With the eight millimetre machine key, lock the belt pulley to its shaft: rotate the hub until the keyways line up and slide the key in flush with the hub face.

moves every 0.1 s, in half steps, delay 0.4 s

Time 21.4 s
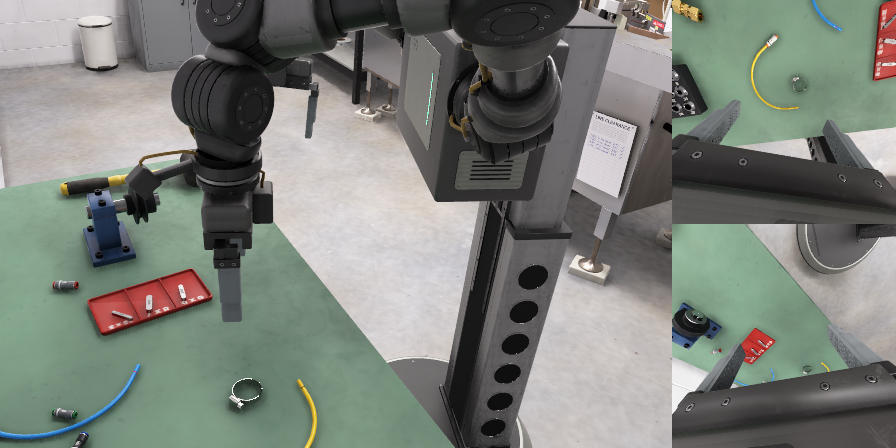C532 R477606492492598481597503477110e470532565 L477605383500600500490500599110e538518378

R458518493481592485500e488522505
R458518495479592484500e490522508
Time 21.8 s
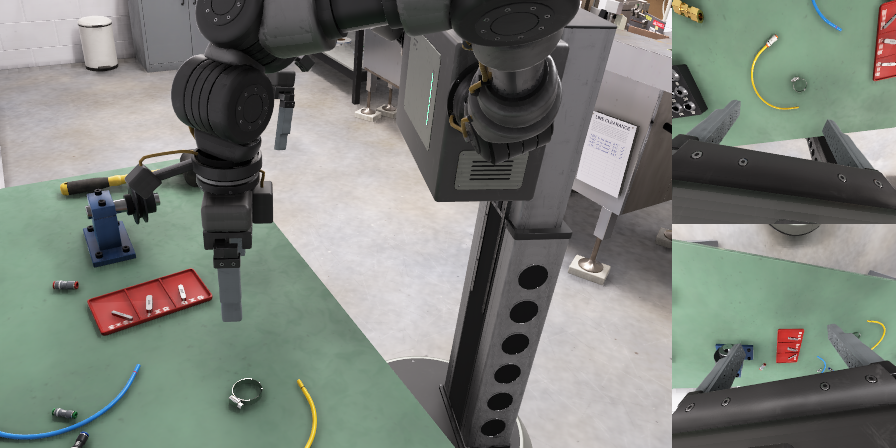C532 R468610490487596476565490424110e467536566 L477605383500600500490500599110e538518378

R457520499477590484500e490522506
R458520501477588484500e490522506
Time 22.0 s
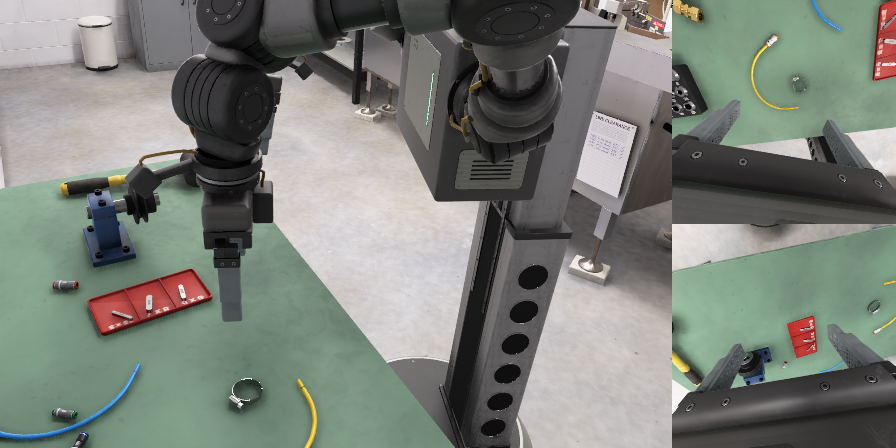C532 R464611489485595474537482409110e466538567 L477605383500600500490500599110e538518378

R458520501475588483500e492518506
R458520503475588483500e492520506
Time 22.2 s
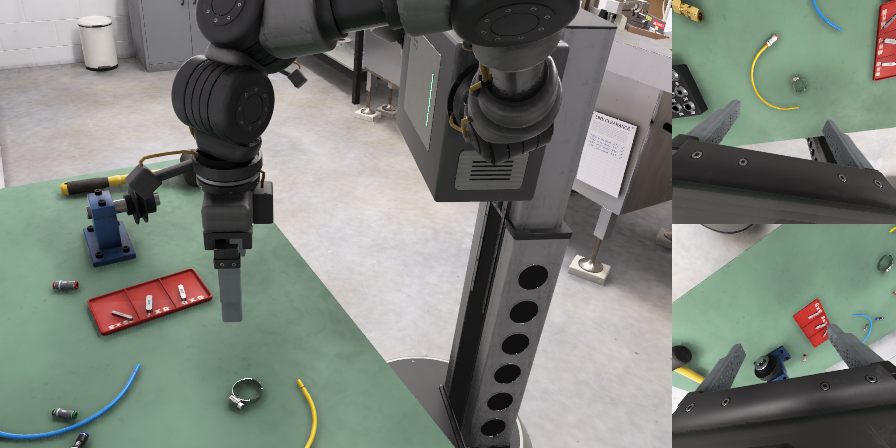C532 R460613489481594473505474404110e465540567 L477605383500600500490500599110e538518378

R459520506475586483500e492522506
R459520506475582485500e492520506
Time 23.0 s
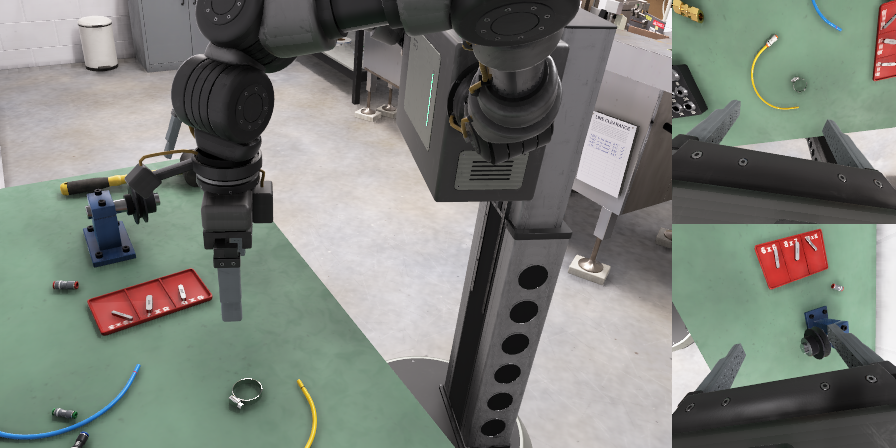C532 R443622490469591471412461473110e462549570 L477605383500600500490500599110e538518378

R470516511478560490500e495516503
R472516511478556490500e497512503
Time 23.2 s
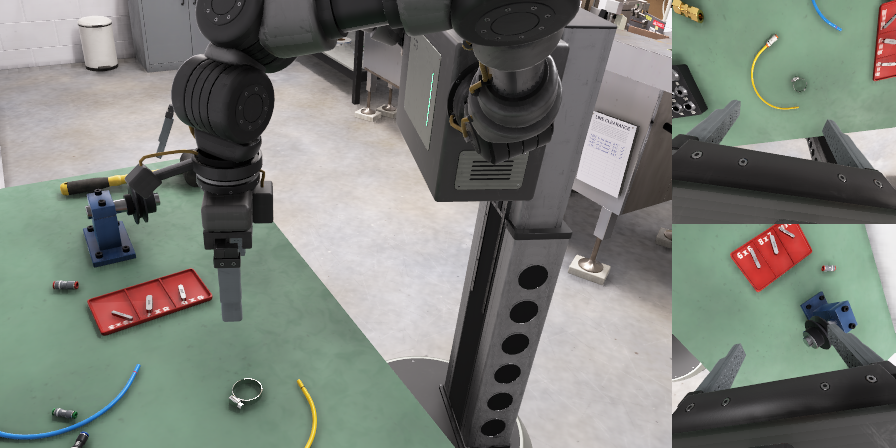C532 R439624491466590472407464500110e461551570 L477605383500600500490500599110e538518378

R474516512479552492500e497512505
R479514511479548492500e497512503
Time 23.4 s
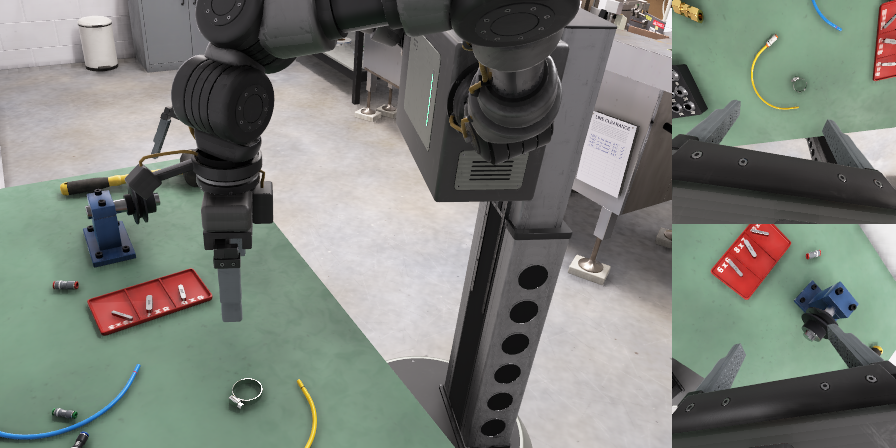C532 R436625492463589472408470524110e461553571 L477605383500600500490500599110e538518378

R481512509481544493500e497512503
R481512509483538493500e498510501
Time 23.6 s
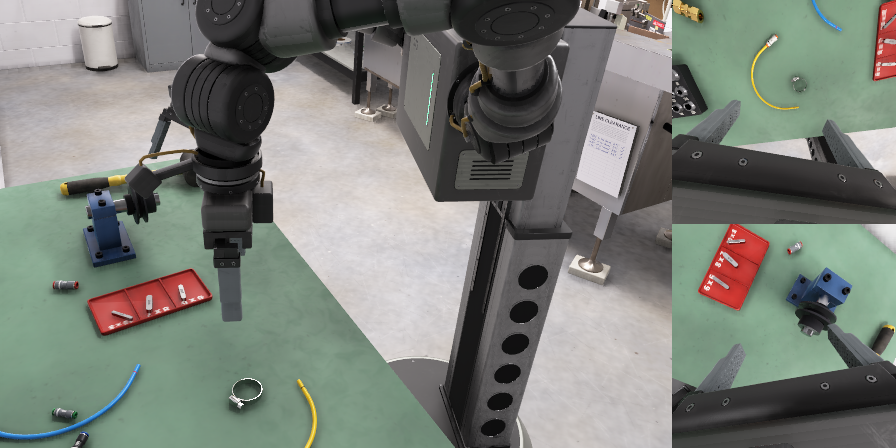C532 R433627493461588473414475545110e460554571 L477605383500600500490500599110e538518378

R483510508485534496500e497510503
R485508509486530496500e498510501
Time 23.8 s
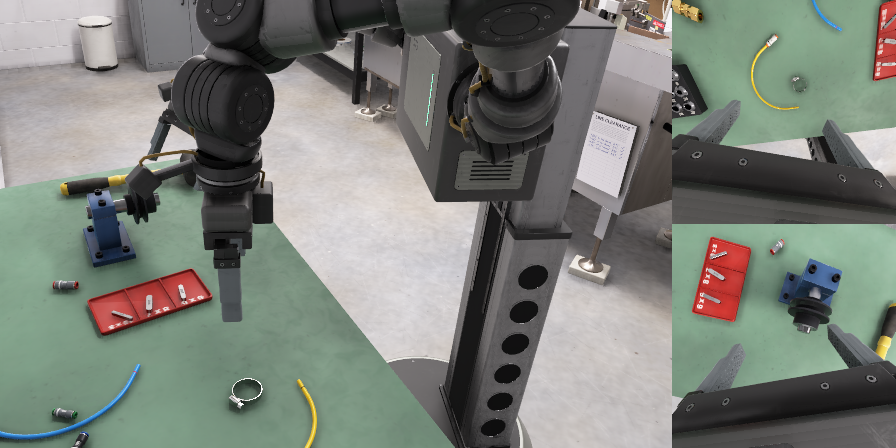C532 R431629494458587474423481561110e460555571 L477605383500600500490500599110e538518378

R488506507488526497500e499506504
R490506506490522497500
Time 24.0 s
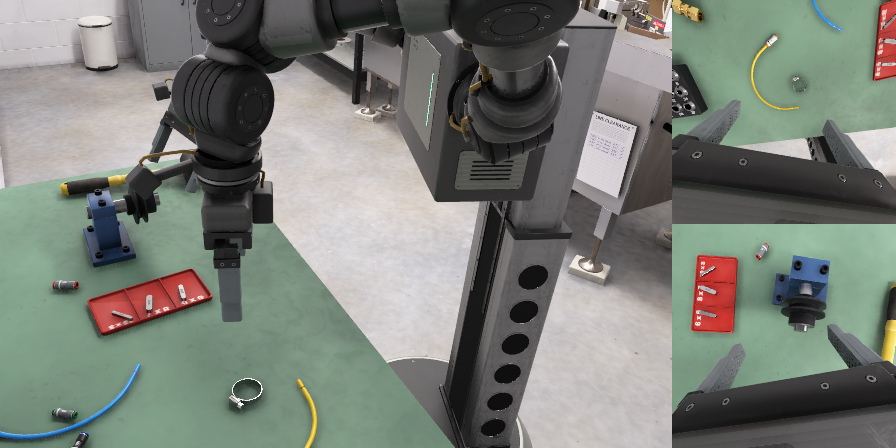C532 R429630495457587475433488573110e460556571 L477605383500600500490500599110e538518378

R493504504492516498500
R495504503494512498500
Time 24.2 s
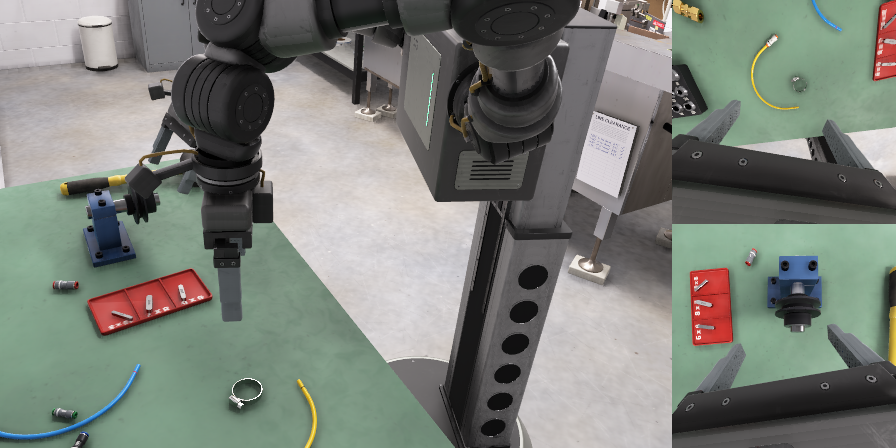C532 R427631496455586476442493581110e460557572 L477605383500600500490500599110e538518378

R497502503
hold
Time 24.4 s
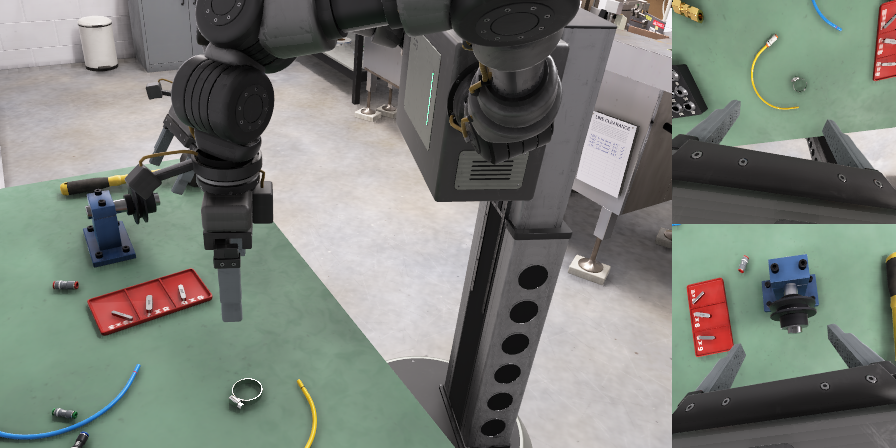C532 R426632497454586476449497586110e460558572 L477605383500600500490500599110e538518378

R500500500500500500500
R500500500
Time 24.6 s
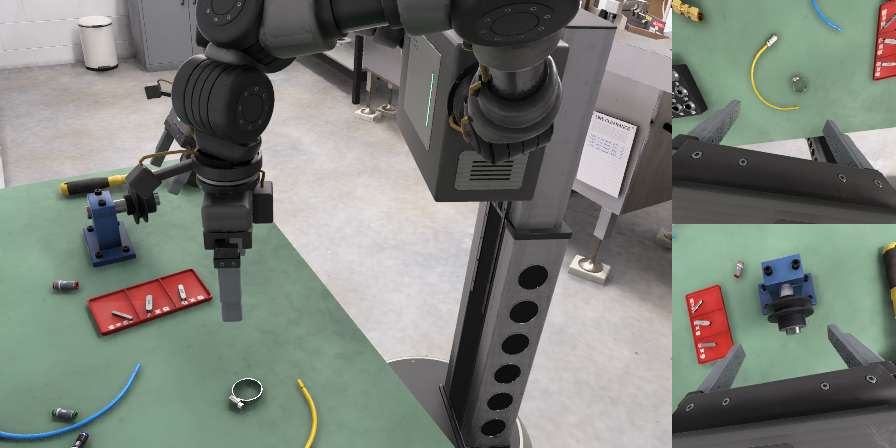C532 R425632497454585476453499588110e459559572 L477605383500600500490500599110e538518378

hold
hold
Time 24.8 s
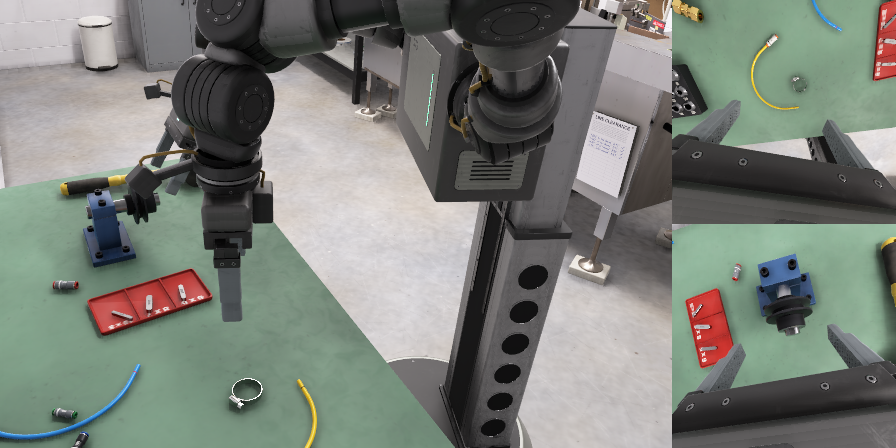C532 R425633497453585477455500589110e459559572 L477605383500600500490500599110e538518378

R496512501511500505491
R489526501522500512464
R484534498527498515500
R482534499529498516465
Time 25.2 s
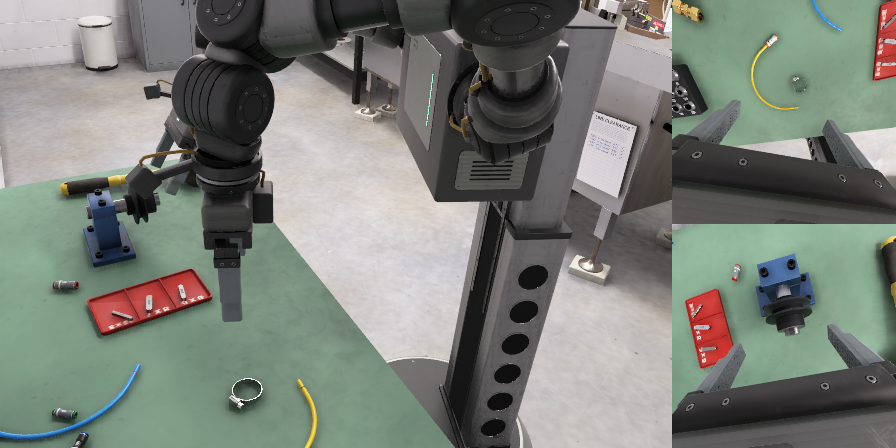C532 R425633497453585477455500589110e459559572 L477605383500600500490500599110e538518378

R481534501529498514500
R481532501527500513500e515508429
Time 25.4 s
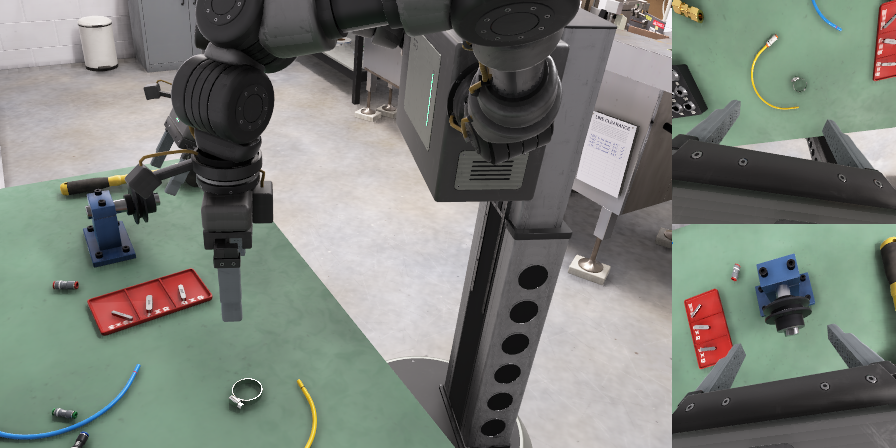C532 R424634498452585480455495589108e460559567 L477605384500600500490500599110e538518378

R481530501520500511500
R482526499513500507500
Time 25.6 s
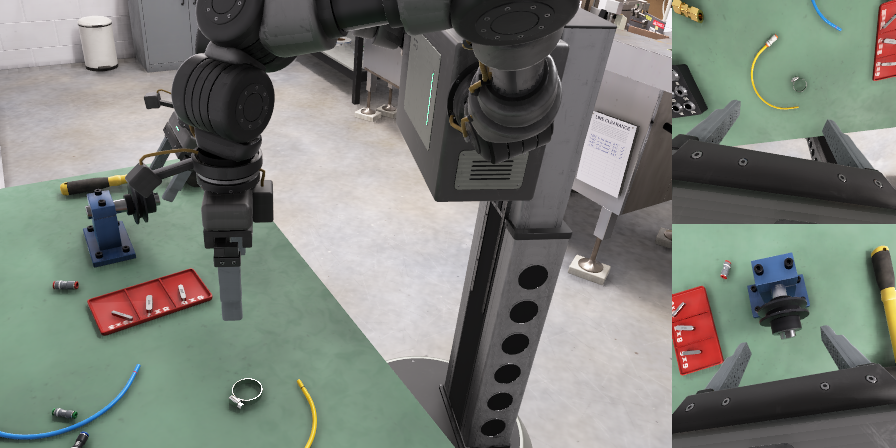C532 R423638497447584488455484588079e460560561 L477605383500600500490500599110e538518378

R487516501
hold
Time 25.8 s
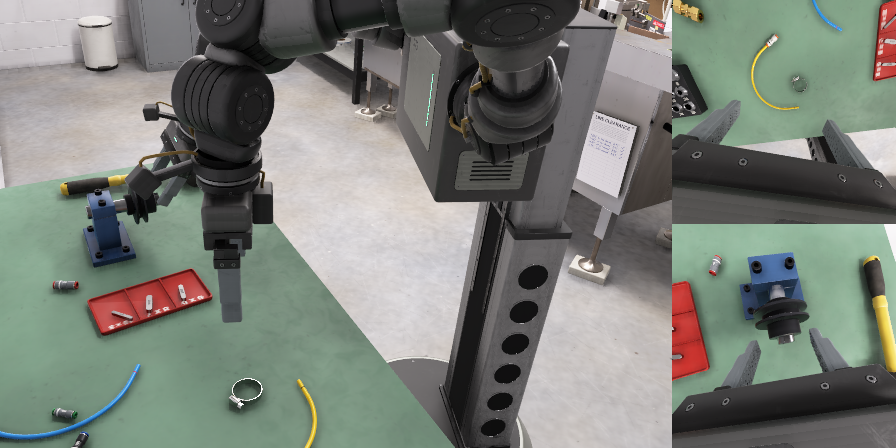C532 R421641497443582496455473586066e461561554 L477605383500600500490500599110e538518378

R499500502
R500500500500500500460
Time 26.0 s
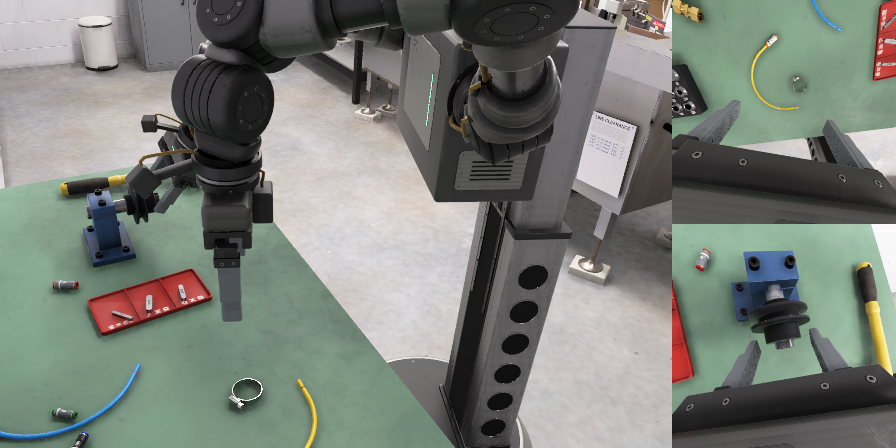C532 R419644497440580501457466584066e462563550 L477605383500600500490500599110e538518378

R500500500500500500460
R500500500500500500460
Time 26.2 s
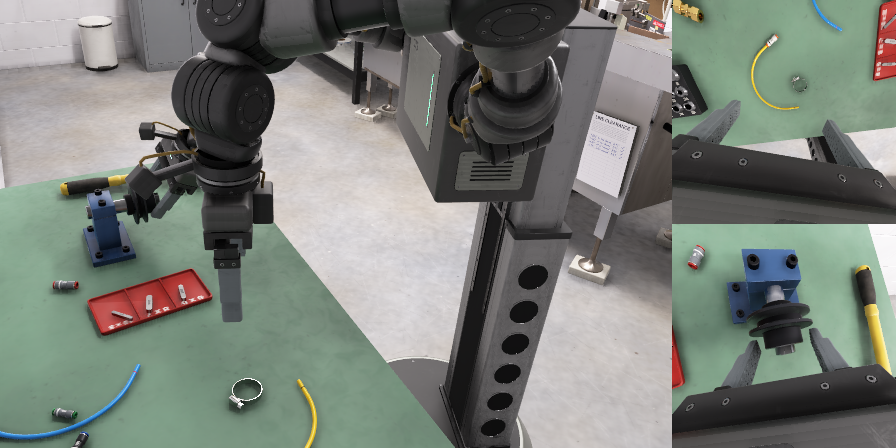C532 R417645497440580503457465583066e462564550 L477605383500600500490500599110e538518378

R500500500500500500460
R499500502500500500490
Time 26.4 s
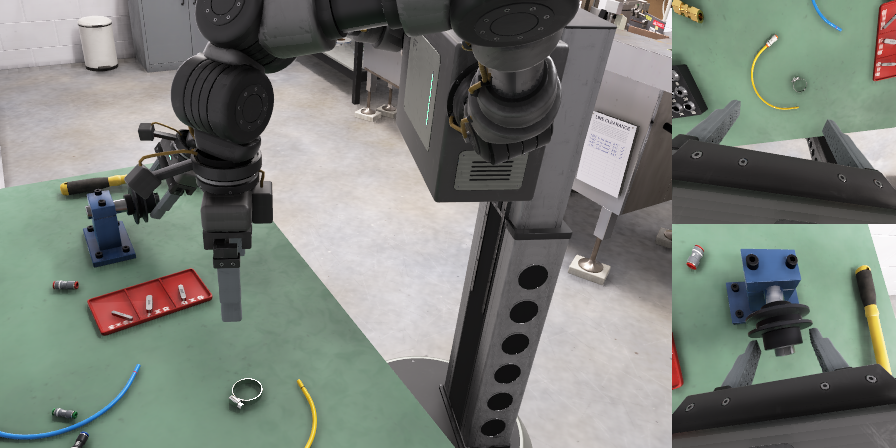C532 R417645497440580503457465583066e462564550 L477605383500600500490500599110e538518378

R500500500500500500490
R500500500500500500490
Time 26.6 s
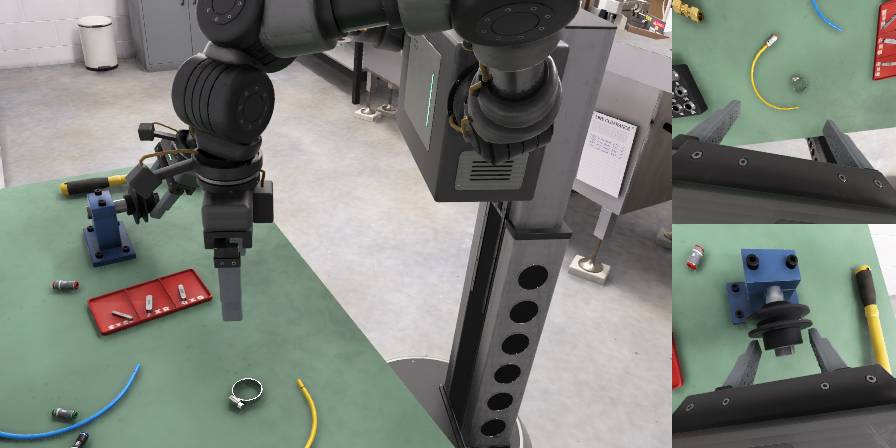C532 R417645497440580503457465583049e462564550 L477605383500600500490500599110e538518378

hold
hold
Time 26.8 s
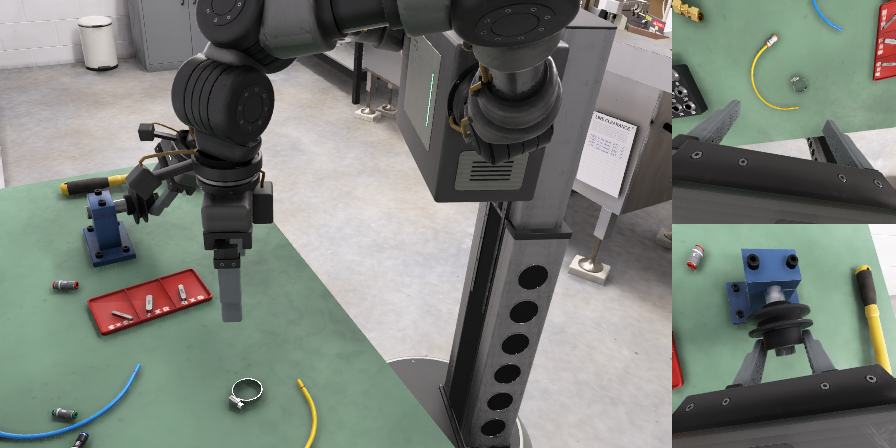C532 R417645497440580503457465583048e462564549 L477605383500600500490500599110e538518378

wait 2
R500500500485500494500
R500500500473500487500
R500500500463500482500
R500500500463500482500
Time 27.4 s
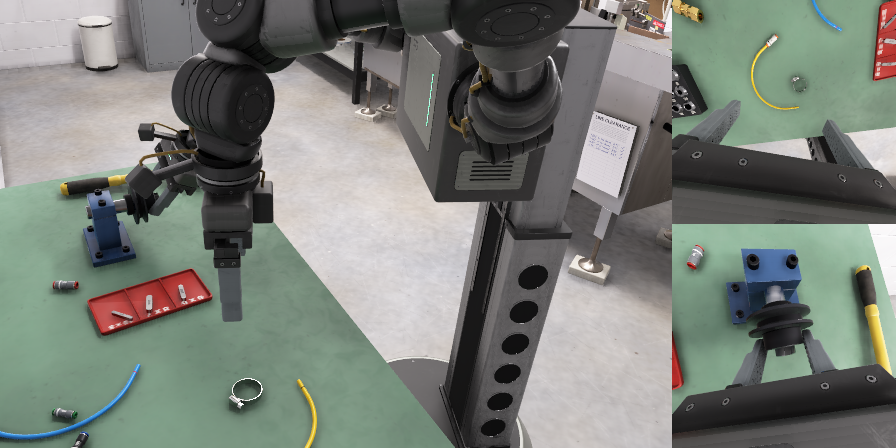C532 R417645497440580503457465583048e462564549 L477605383500600500490500599110e538518378

R500500500464500480500
R500500500463500482500
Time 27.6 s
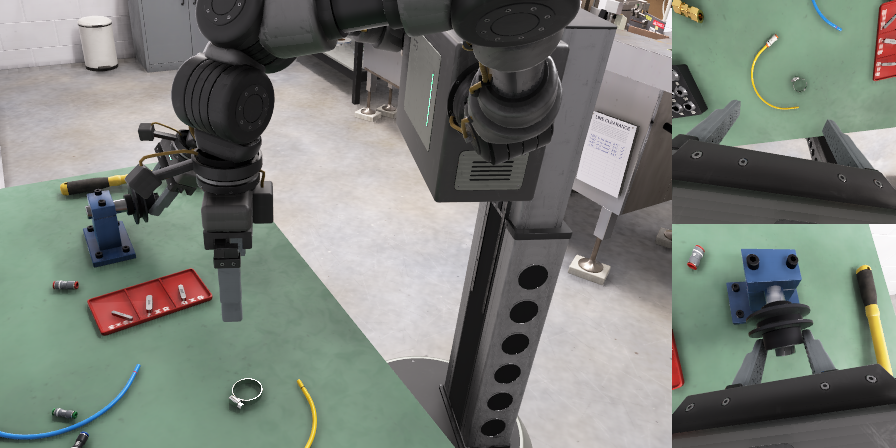C532 R417646497442582498456471585048e461564556 L477605383500600500490500599110e538518378

R501500498463500482500e495528581
R500500500463500482500
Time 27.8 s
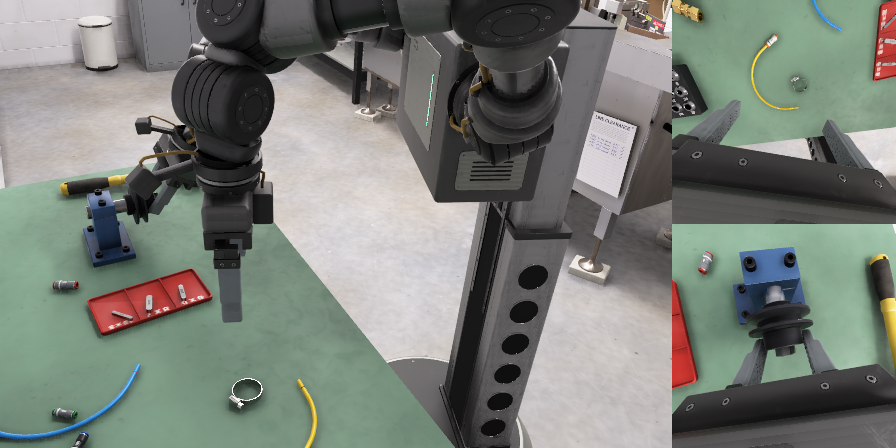C532 R418646497448584488454485588048e459566564 L477605383500600500490500599110e538518378

R501500498463500482500
R500500500463500482500
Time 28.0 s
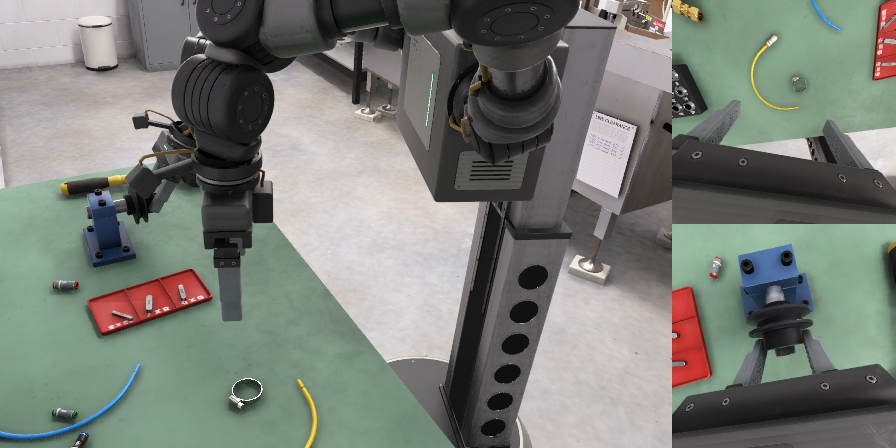C532 R418646497454586477454499589048e458569573 L477605383500600500490500599110e538518378

R500500500464500480500
R500498500464500480500
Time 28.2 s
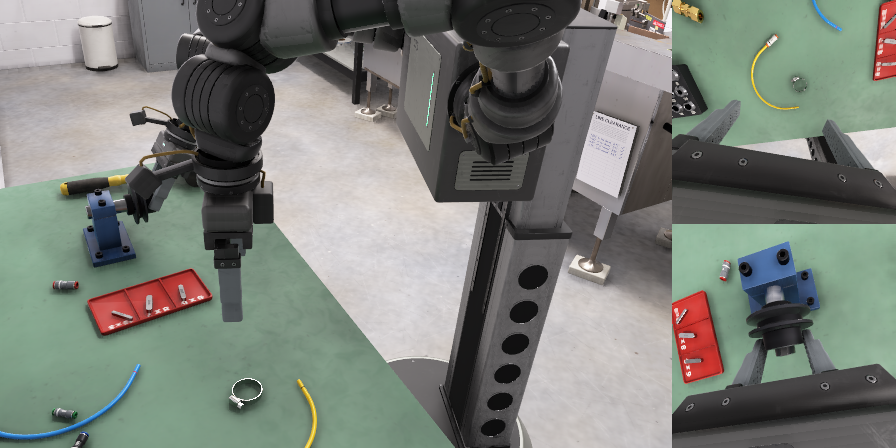C532 R418646497459585466454513588048e458572580 L477605383500600500490500599110e538518378

R500498500463500482500
R500498500463500482500e514546549
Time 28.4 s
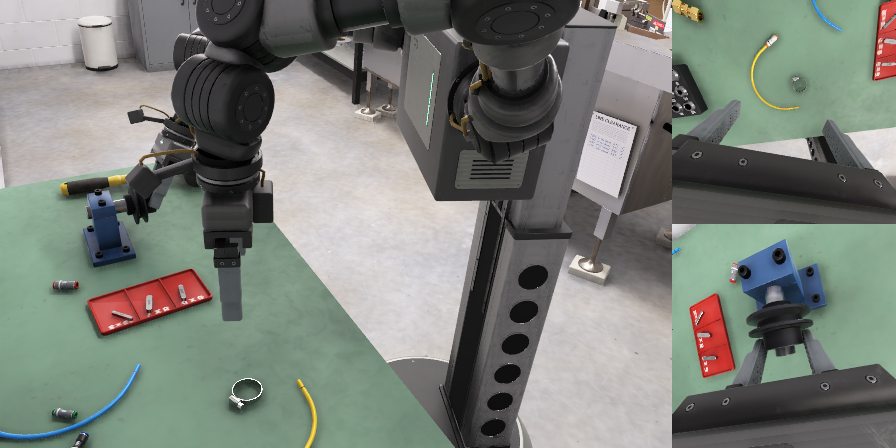C532 R418646496464582455455527585048e458576587 L477605383500600500490500599110e538518378

R500498500463502482500
R500498500467502483500
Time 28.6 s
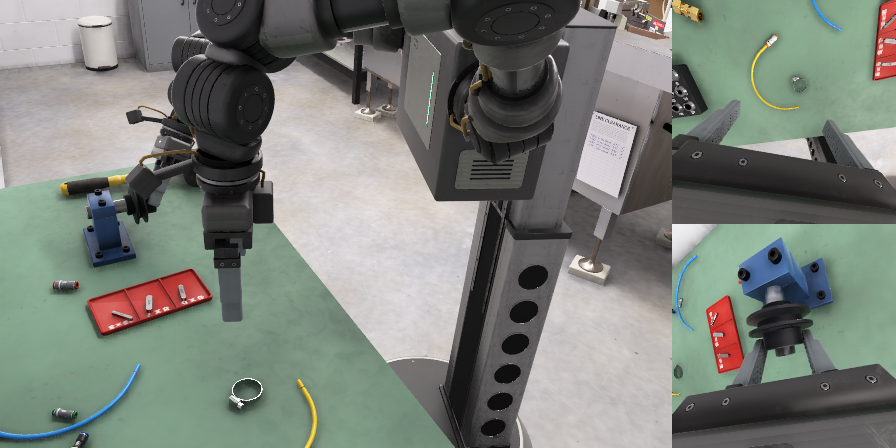C532 R418645496470578445458541581048e459581593 L477605383500600500490500599110e538518378

R500498500478500490500
hold
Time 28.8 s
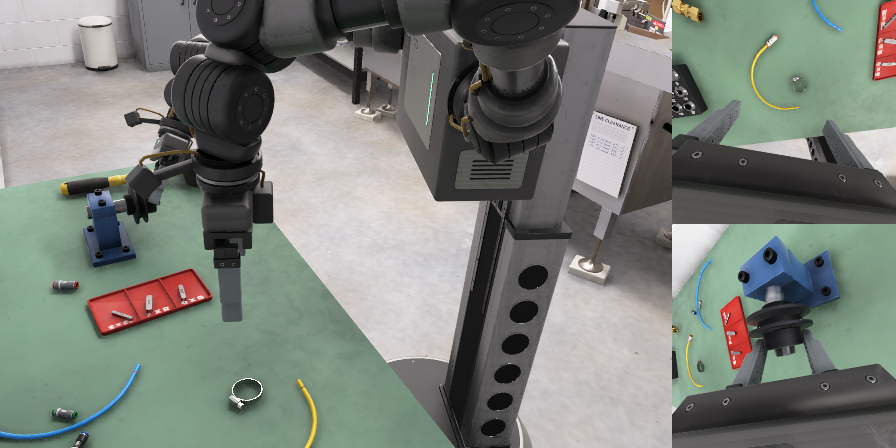C532 R418645496475572435461553575048e460586598 L477605383500600500490500599110e538518378

hold
hold
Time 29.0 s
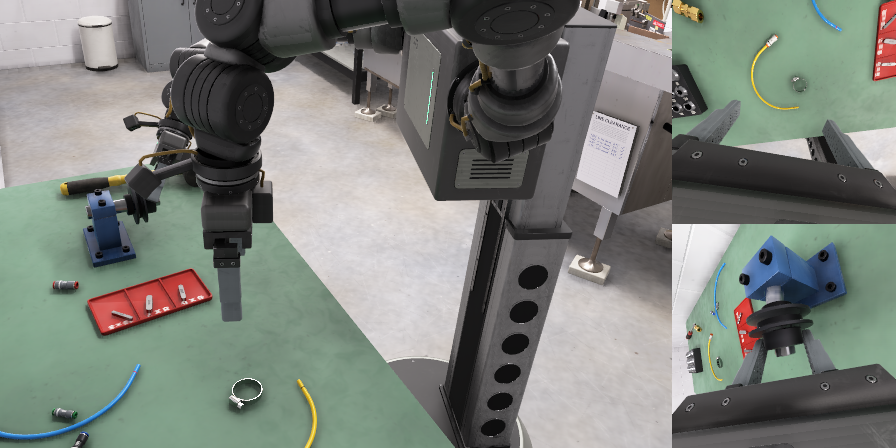C532 R418645496479565427465564568048e462590602 L477605383500600500490500599110e538518377

R499500502500500500517
hold
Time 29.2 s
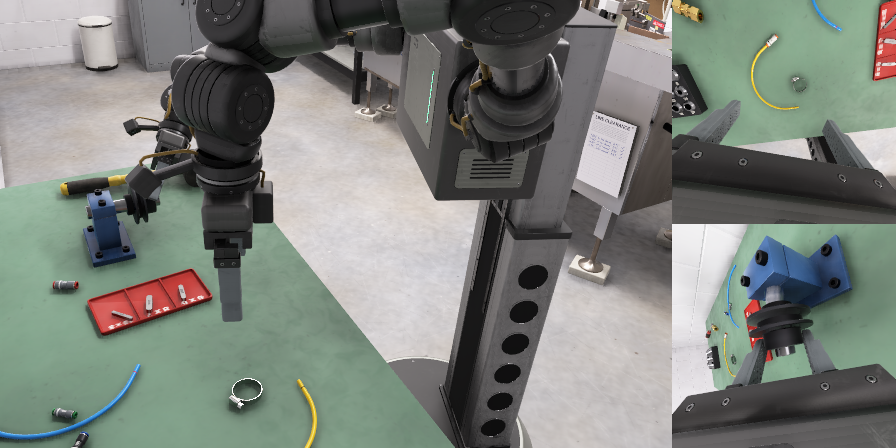C532 R418645496482561423467570563048e463592603 L477605383500600500490500599110e538518377

hold
hold
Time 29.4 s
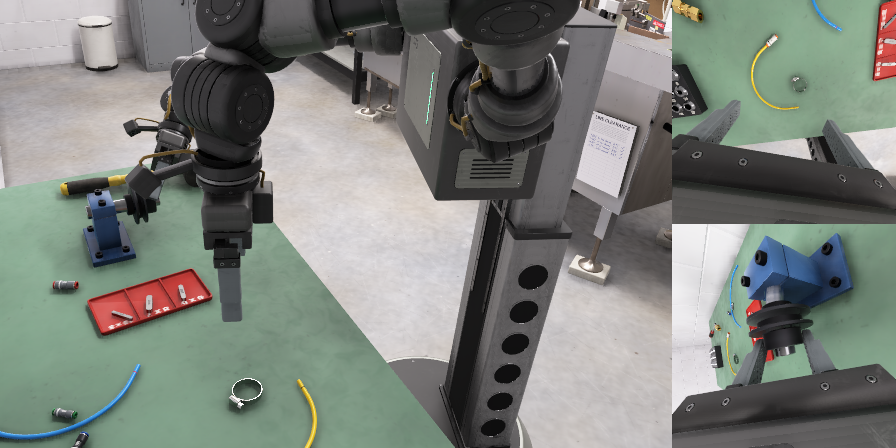C532 R418645496482561423467570563048e463592603 L477605383500600500490500599110e538518377

hold
hold
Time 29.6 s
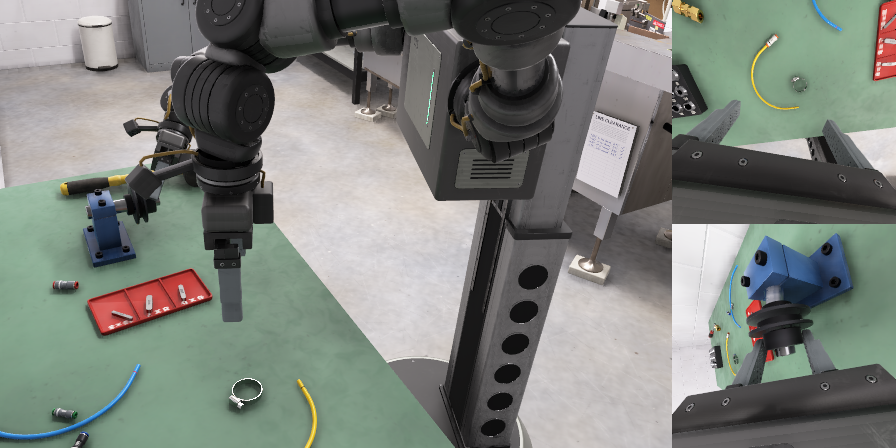C532 R418645496482561423467570563048e463592603 L477605383500600500490500599110e538518378

R501482504501498502500
R502452517503492505500
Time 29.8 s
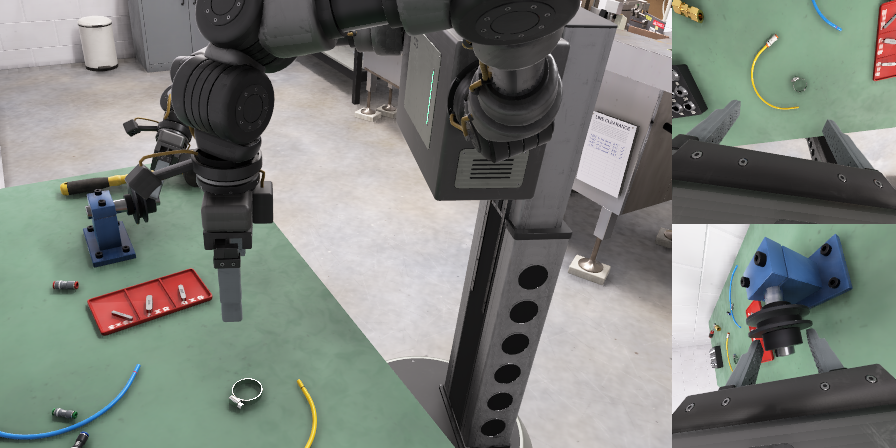C532 R418645496482561423467570563065e463592603 L477605383500600500490500599110e538518378

R505424522504484509500
R509412521505474514500e498430516
R513410507506468518500e497424503
